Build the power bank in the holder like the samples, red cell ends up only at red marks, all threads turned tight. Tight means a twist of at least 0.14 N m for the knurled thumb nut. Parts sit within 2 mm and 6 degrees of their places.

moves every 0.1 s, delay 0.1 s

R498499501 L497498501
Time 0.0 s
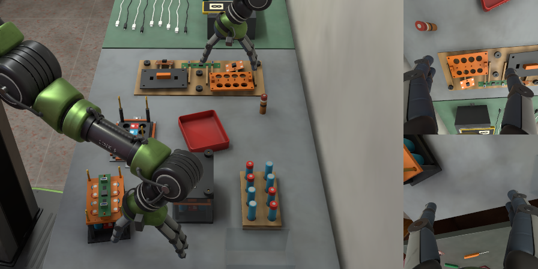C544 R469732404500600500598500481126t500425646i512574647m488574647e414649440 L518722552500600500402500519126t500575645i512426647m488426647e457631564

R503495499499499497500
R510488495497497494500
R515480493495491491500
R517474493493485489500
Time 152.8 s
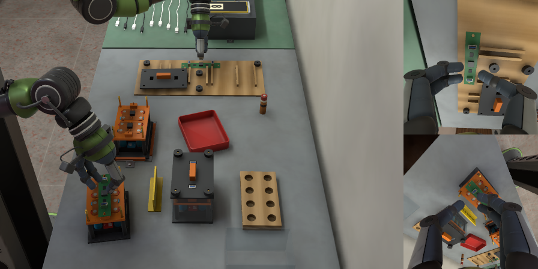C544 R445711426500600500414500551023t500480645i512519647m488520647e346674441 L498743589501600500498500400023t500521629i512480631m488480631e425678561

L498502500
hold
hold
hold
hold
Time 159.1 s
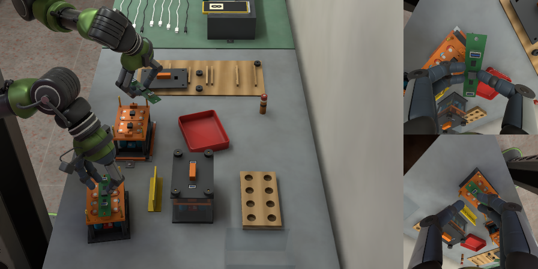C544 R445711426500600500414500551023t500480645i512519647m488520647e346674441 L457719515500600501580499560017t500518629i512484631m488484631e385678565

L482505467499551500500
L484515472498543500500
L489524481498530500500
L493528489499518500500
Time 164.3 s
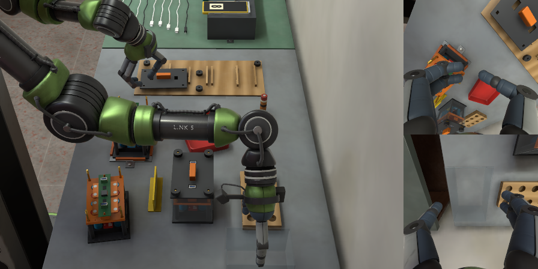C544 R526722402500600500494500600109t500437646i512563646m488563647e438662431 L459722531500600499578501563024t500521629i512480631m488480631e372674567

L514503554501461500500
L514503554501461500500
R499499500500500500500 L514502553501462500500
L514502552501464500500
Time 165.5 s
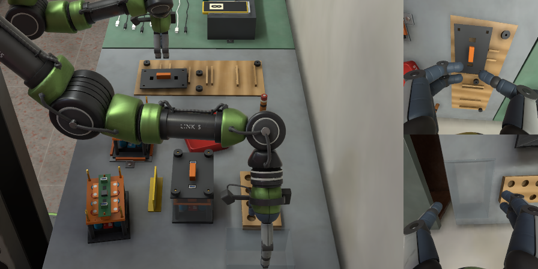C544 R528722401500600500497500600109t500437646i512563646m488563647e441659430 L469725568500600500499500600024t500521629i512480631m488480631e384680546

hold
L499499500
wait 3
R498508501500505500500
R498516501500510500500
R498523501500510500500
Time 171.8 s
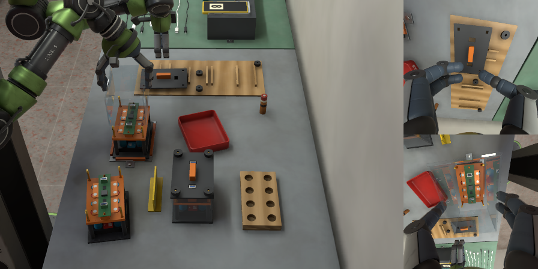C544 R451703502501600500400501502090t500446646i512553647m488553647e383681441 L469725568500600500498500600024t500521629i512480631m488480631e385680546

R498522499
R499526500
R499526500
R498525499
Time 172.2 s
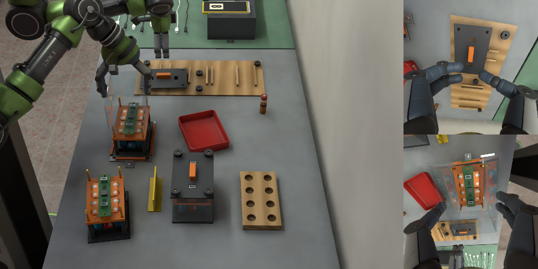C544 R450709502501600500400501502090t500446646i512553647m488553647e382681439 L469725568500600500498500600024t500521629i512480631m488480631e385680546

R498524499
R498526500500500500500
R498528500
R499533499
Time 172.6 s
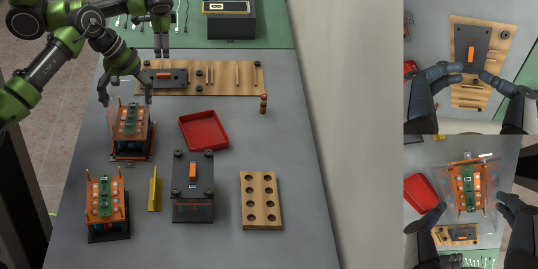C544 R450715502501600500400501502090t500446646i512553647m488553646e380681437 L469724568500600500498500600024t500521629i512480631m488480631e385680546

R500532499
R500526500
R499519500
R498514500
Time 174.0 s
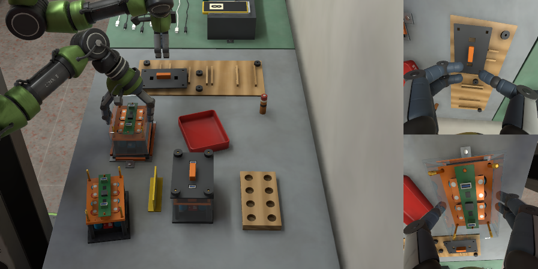C544 R450731502500600499400500502090t500446646i512553647m488553646e379681435 L469725568500600500498500600024t500521629i512480631m488480631e385680546

Lt500507507i500494506m500494506
Lt500523516i500477515m500478515
Lt500542516i500458516m500458516
Lt500543510i500453509m500453509
Li500467502
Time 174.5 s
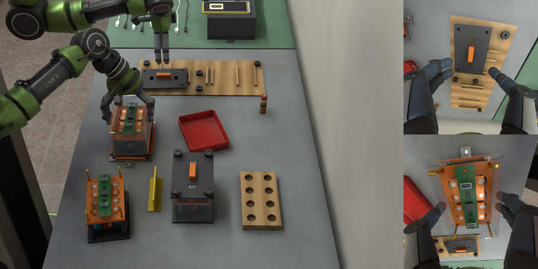C544 R450731502500600499400500502090t500446646i512553647m488553646e379681435 L469725568500600500498500600081t500550646i512451647m488452647e385680546

hold
Lt500508499i500494499m500494499
hold
L499501499t500498499i500504500m500505500
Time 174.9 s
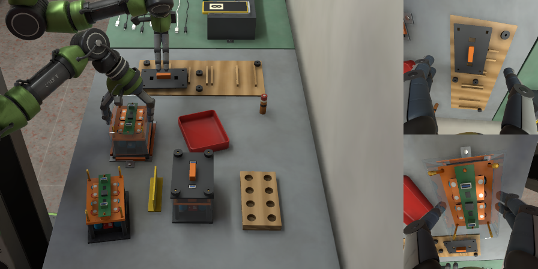C544 R450731502500600499400500502090t500446646i512553647m488553646e379681435 L469725568500600500498500600126t500573646i512426647m488426646e385680546

R498499500 L498507499t500489500i500512500m500512500
Rt500507501i500495501m500495501 L497515499m500512500
R497499500t500502500i500498500m500498500 L497522499500499499500t500489499i500510499m500511499
Rt500499500i500501500m500501500 L498527499t500490499i500510499m500511499
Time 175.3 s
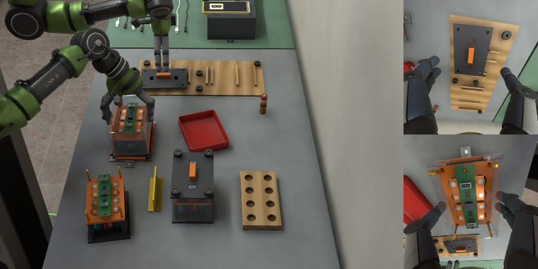C544 R450731502500600499400500502090t500445646i512553647m488553647e379681435 L469727568499600500498500600110t500565646i512437647m488438647e384680546

Rt500498500i500503500m500502500 L498526499t500489500i500511500m500512500
Rt500497500i500504500m500504500 L498523499t500488500i500512500m500513500
Rt500497500i500505500m500505500 L498516500t500488500i500512500m500513500
R499498499t500494500i500507500m500507500 Lt500489500i500512500m500512500
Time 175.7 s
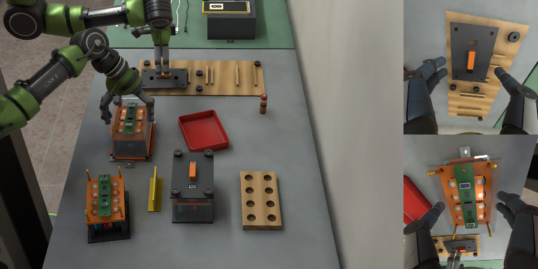C544 R450731502500600499400500502095t500443645i512555647m488554647e379681435 L469735568500600500497500600087t500553646i512448647m488449646e383679546

R499488498500503500500t500494500 L499503500t500488500i500512500m500512500
R500477496500508500500t500496500 Lt500488500i500512500m500512500
R501471492500519500500t500499500 Lt500488500i500512500m500512500
R502471487500531500500t500501500 Lt500488500i500512500m500512500
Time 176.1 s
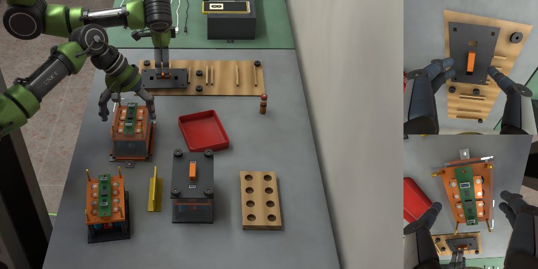C544 R449728502500600499400500505108t500436645i512561647m488561647e379681435 L469737568500600500497500600059t500539646i512462647m488464646e383679546

R503476483500542500500 Lt500488500i500512500m500511500
R504482479500551500500t500501500 Lt500497500i500502500m500502500
R509487478501556499500 Lt500494498i500505499m500504499
R516491479503558497500 Lt500499500i500501500m500500501
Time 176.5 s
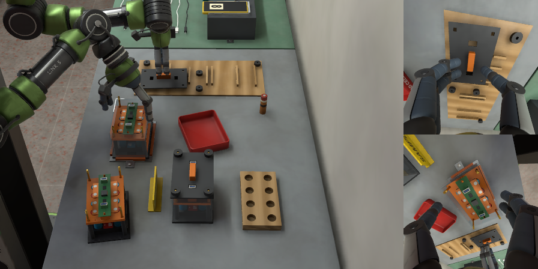C544 R451719496500600500413500550107t500437645i512561647m488561647e382681439 L469737568500600500497500600036t500527646i512473647m488475646e383679546

R532493485509556492500 Lt500495499i500504499m500503499
R547494491514554486500 Lt500498501i500502501m500502501
R557494494519553483500 Lt500498500i500502500m500502500
R559494494523552483500 Lt500496499i500504499m500504499
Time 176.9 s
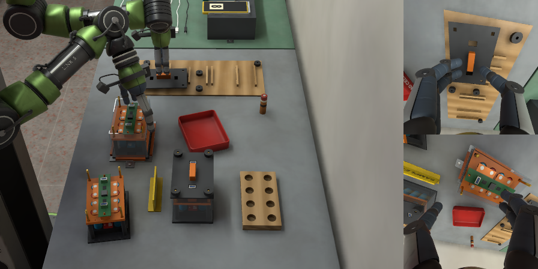C544 R461717492511599508458497591107t500437645i512561647m488561647e387681444 L469737568500600500497500600029t500523645i512476646m488477646e383679546

R555495492526551485500 Lt500500501i500501500m500501500
R550495491528551487500 Lt500501500
R542495490530551490500
R536495490531551494500 Lt500501500m500499500
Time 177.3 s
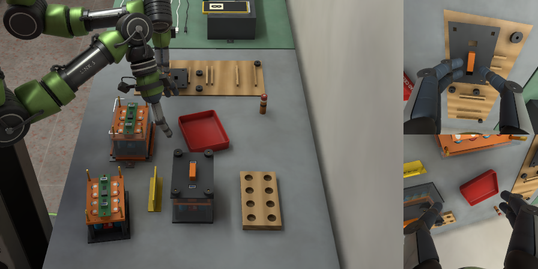C544 R480716490535591522510473596107t500437645i512561647m488561647e392680447 L469737568500600500497500600028t500523645i512478646m488478646e383679546

R528495489531551497500
R522495488531551500500
R516495488531551504500
R511495487531551507500
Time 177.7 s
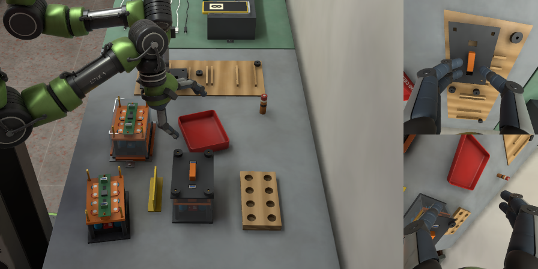C544 R489714487553581527554444563107t500437645i512561647m488561647e395680446 L469737568500600500497500600029t500524645i512477647m488478646e383679546

R505496485530551511500
R499497483528551514500
R494497480526551517500
R489496478525551520500
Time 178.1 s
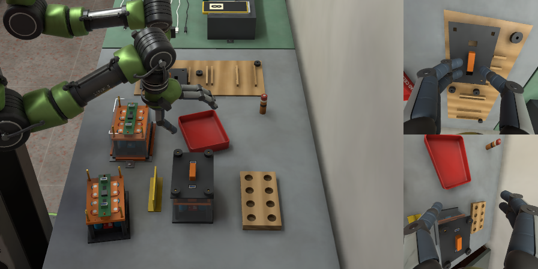C544 R491713483557579521580441504107t500437645i512561647m488561647e395680444 L469737568500600500497500600029t500524645i512477647m488478646e383679546

R484496474523550522500
R479496470522550524500
R474496465519550526500
R469496460516551528500
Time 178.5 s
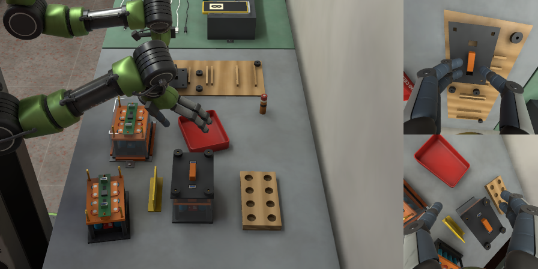C544 R488712475549586514580462453107t500437645i512561647m488561647e393681441 L469737568500600500497500600029t500524645i512477647m488478646e383679546

R463496454513551528500
R457496451509552529500
R452497450505551528500
R451498452502549527500
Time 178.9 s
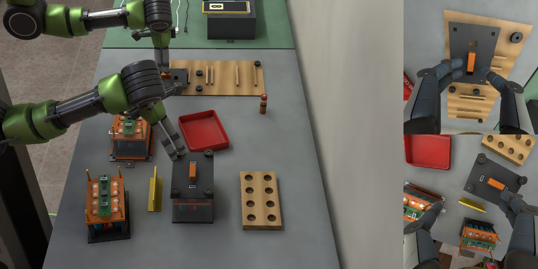C544 R475711460524597506541496409107t500437645i512561647m488561647e387681439 L469737568500600500497500600029t500524645i512477647m488478646e383679546

R458498460500545522500
R469498468499540516500
R482498478499535510500
R492498485499529505500
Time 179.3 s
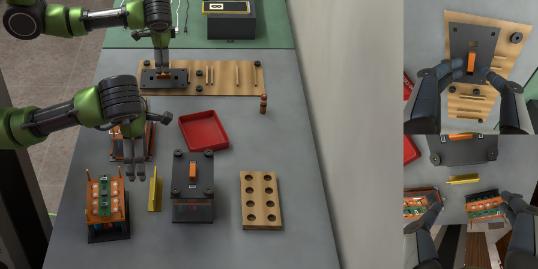C544 R462711447502600501494501400107t500437645i512561647m488561647e379681439 L469737568500600500497500600029t500524645i512477647m488478646e383679546

R497499491499520502500
hold
hold
hold
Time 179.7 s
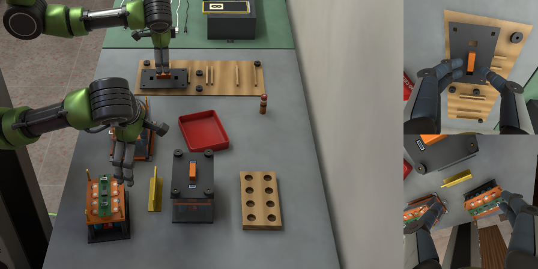C544 R461711444499600500473500404107t500437645i512561647m488561647e375681439 L469737568500600500497500600029t500524645i512477647m488478646e383679546

R499499500
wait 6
R499500503500492499500
R499501507500483499500
R504502514501473497500
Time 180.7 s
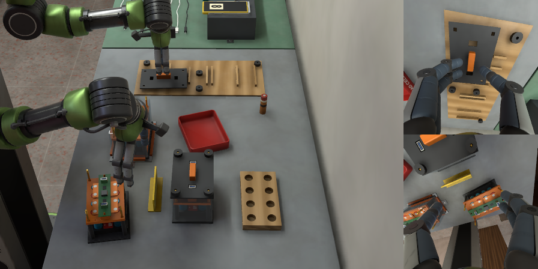C544 R461711444500600500474500403107t500437645i512561647m488561647e375681439 L469737568500600500497500600029t500524645i512477647m488478646e383679546

R512502520501467493500
R524502529501462487500
R536502538500457481500
R541503545499454477500
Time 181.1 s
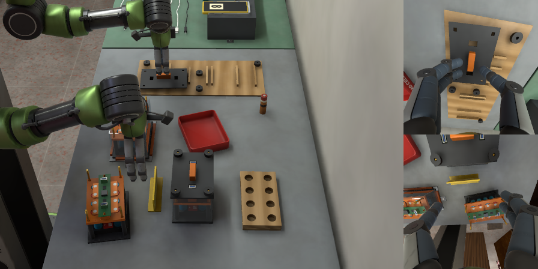C544 R463711448504600501501501400107t500437645i512561647m488561647e380681439 L469737568500600500497500600029t500524645i512477647m488478646e383679546

R543503548496452475500
R539503548493451474500
R535504545490450473500 L498499500
R529504541487450474500
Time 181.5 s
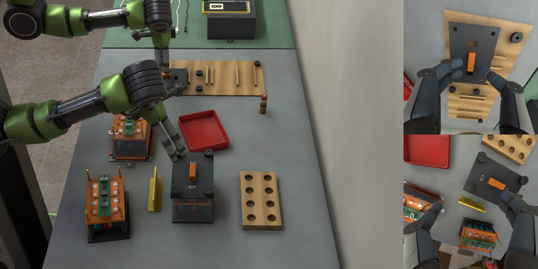C544 R477713462526596505548492413107t500437645i512561647m488561647e389681439 L469737568500600500497500600029t500524645i512477647m488478646e383679546

R524504537484451475500
R519504532482451476500
R515503528480451478500
R510503523478450481500
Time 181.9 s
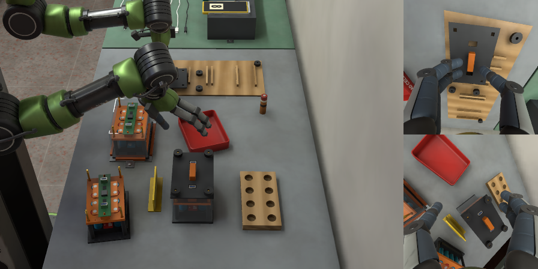C544 R487714475548587512579463452107t500437645i512561647m488561647e393681441 L469737568500600500497500600029t500524645i512477647m488478646e383679546

R505503520476450483500
R500503518474450486500
R496503516473451489500
R490503514472451492500
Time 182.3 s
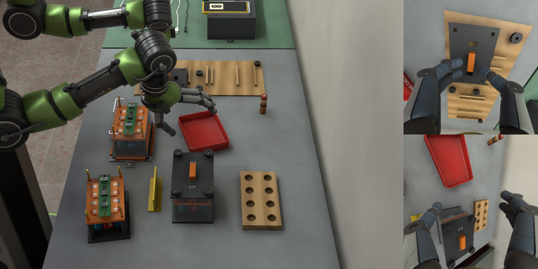C544 R491715482557580520580441509107t500437645i512561647m488561647e395680444 L469737568500600500497500600029t500524645i512477647m488478646e383679546

R486503512472451494500
R480504510471451498500
R475504509470451500500
R469504508470451504500
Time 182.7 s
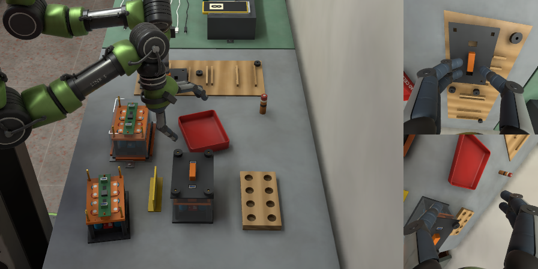C544 R488716487550583526550448569107t500437645i512561647m488561647e394680445 L469737568500600500497500600029t500524645i512477647m488478646e383679546

R463505508470451506500
R456505507472451510500
R450505506473451512500
R443505503475451516500
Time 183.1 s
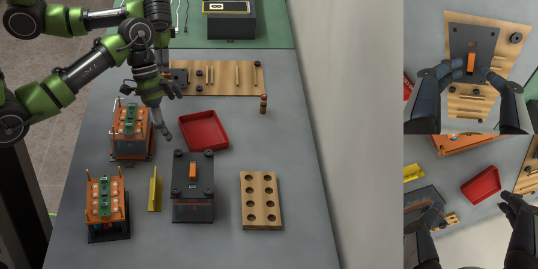C544 R477718490532593520506478597107t500437645i512561647m488561647e392681446 L469737568500600500497500600029t500524645i512477647m488478646e383679546

R440505502477451518500
R447505504481449516500
R458505509486448512500
R473505514492446507500
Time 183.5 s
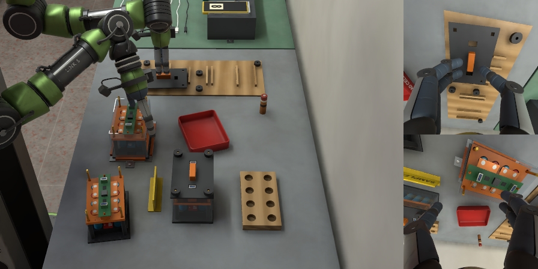C544 R459720492508600506455499589107t500437645i512561647m488561647e387681444 L469737568500600500497500600029t500524645i512477647m488478646e383679546

R484505518496445503500
R491506519498446501500
R494508519499449500500
R495513517500456500500
